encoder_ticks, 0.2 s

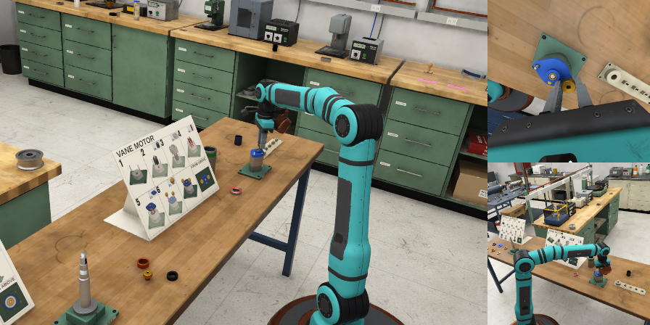R joints 54 6 97 0 76 100, 452 -529 113, 0 0 -100, 44 -90 0, 25. Camera 267 1308 924, 12 -89 -44, -98 -18 11
2657,2121,3155,2048,2913,3191,25

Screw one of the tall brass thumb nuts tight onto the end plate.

2656,2122,3154,2048,2915,3555,0
